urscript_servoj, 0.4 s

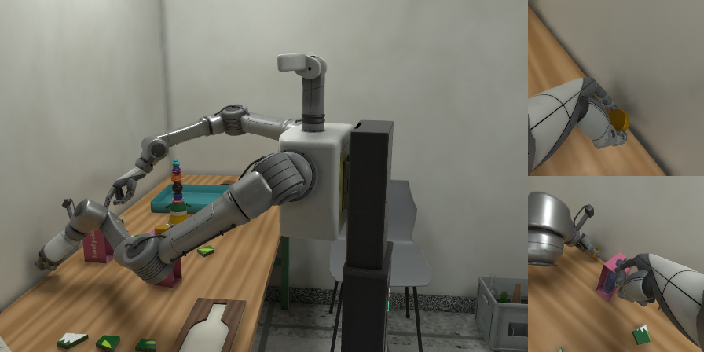R joints 86 49 -89 78 -80 38 -154, 708 -50 950, -15 25 -96, 92 40 -4, 0, tips 27 85 102, 31 118 131, 5 44 70, -11 40 64. L joints 51 24 -46 71 16 -74 140, 854 172 836, 56 -42 -71, -28 -91 32, 27, tips 14 -20 134, 17 -78 135, 7 -49 68, -11 -47 60. Torso joints 682. Base. Camera -230 1355 1494, 29 -92 -26, -95 -30 -1
servoj([1.5024, 0.8554, -1.5460, 1.3577, -1.4021, 0.6659, -2.6808]) # right
rq_move(255) # right
set_thumb([0.027, 0.085, 0.102]) # right
set_index([0.031, 0.118, 0.131]) # right
set_middle([0.005, 0.044, 0.070]) # right
set_ring([-0.011, 0.040, 0.064]) # right
servoj([0.8912, 0.4232, -0.8001, 1.2306, 0.2752, -1.2927, 2.4378]) # left
rq_move(189) # left
set_thumb([0.014, -0.020, 0.134]) # left
set_index([0.017, -0.078, 0.135]) # left
set_middle([0.007, -0.049, 0.068]) # left
set_ring([-0.011, -0.047, 0.060]) # left
set_torso([0.682])
set_base([0.000, 0.000, 0.0000])

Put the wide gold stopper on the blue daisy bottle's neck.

servoj([1.5023, 0.8526, -1.5469, 1.3537, -1.3990, 0.6719, -2.6834]) # right
set_index([0.030, 0.115, 0.132]) # right
set_middle([0.006, 0.044, 0.070]) # right
set_ring([-0.011, 0.041, 0.064]) # right
servoj([0.8930, 0.4283, -0.8039, 1.2437, 0.2769, -1.2978, 2.4227]) # left
rq_move(226) # left
set_thumb([0.015, -0.040, 0.130]) # left
set_index([0.018, -0.060, 0.131]) # left
set_middle([0.007, -0.048, 0.068]) # left
set_ring([-0.011, -0.046, 0.061]) # left
set_base([0.000, 0.000, 0.0004])
